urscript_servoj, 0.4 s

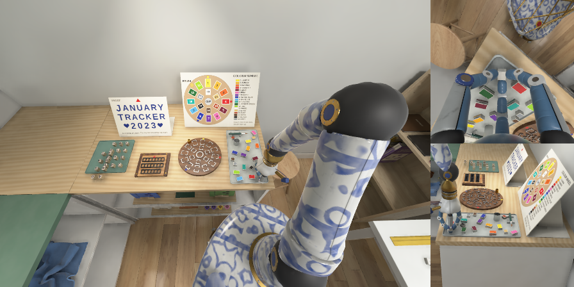R joints -12 29 5 132 -8 19 -98, 378 94 22, -1 -1 -100, -54 84 0, 14, tips 0 -17 146, 13 8 146, -12 7 145. Torso joints 532. Base. Camera 6 179 745, 52 22 -82, 39 -92 0
servoj([-0.2080, 0.5095, 0.0905, 2.3110, -0.1460, 0.3332, -1.7100])
rq_move(229)
set_thumb([0.000, -0.017, 0.146])
set_index([0.013, 0.008, 0.146])
set_middle([-0.012, 0.007, 0.145])
set_torso([0.532])
set_base([0.000, 0.000, 0.0000])

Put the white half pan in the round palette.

servoj([-0.2092, 0.4568, 0.1035, 2.3040, -0.1280, 0.3933, -1.6928])
rq_move(255)
set_thumb([0.000, -0.012, 0.145])
set_index([0.008, 0.004, 0.144])
set_middle([-0.008, 0.005, 0.144])
